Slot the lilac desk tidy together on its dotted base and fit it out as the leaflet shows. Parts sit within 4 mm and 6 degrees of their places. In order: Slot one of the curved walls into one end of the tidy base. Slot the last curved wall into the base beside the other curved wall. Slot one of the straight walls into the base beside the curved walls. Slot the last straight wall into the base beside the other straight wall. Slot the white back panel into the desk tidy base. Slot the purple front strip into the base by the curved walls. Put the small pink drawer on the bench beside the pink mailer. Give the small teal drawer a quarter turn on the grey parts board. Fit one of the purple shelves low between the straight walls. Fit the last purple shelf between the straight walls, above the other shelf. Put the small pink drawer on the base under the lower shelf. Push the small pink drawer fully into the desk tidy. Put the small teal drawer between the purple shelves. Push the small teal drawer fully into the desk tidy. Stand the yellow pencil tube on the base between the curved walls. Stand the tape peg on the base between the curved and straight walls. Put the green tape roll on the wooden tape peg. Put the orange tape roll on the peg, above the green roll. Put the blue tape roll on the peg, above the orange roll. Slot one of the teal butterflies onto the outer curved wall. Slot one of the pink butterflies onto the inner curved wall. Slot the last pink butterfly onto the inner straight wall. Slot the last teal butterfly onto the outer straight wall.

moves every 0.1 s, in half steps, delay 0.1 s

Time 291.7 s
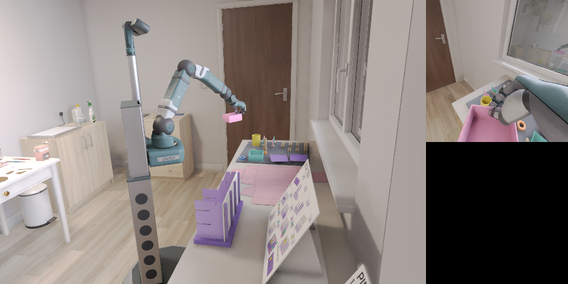C516 R537594759491583555598499518000t515540623i522551624m504556624e461511665

R496500502 B500500498
R497500500 B500500494
B500500488
Rt506522490i498482490m500495498 B500500483
B500500477
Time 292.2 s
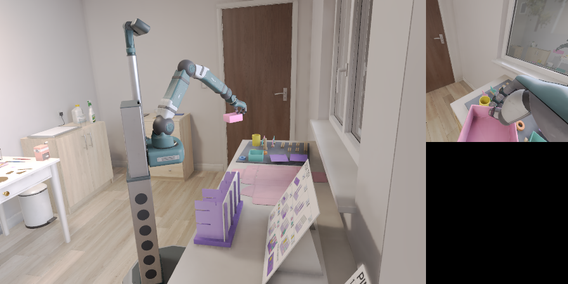C516 R538594758491583555598499517000t515540623i522551624m504556624e462511665

B500500471
R501500498 B500500465
B500500460
R501500498 B500500456
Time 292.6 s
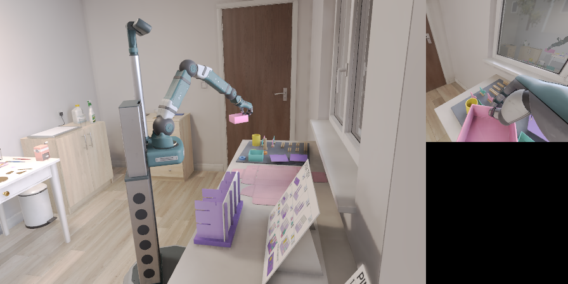C516 R550594746496583556600499508000t515540623i520551624m504556624e465511660

B500500451
B500500446
R501498498 B500500441
B500500437
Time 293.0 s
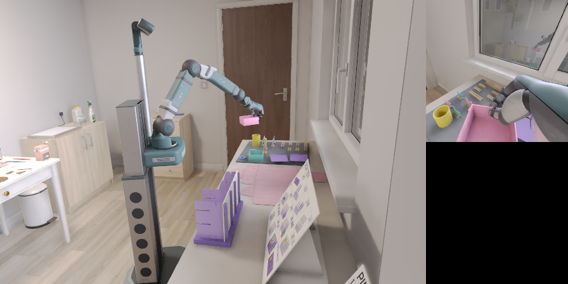C516 R566594724505583555600499493000t515540623i520551624m504556624e469511653

B500500434
B500500430
B500500427
R501500498 B500500424
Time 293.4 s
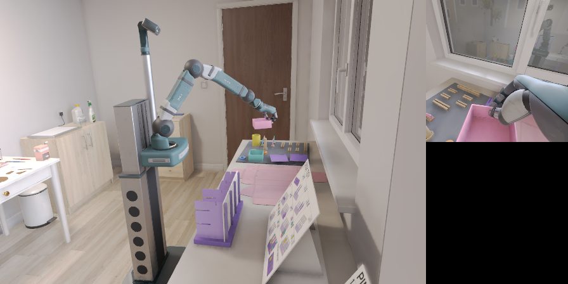C516 R583594692516583553596499473000t515540623i520551624m504556624e473511641

Ri499481490m500496499 B500500421
B500500419
B500500418
R498500499 B500500417
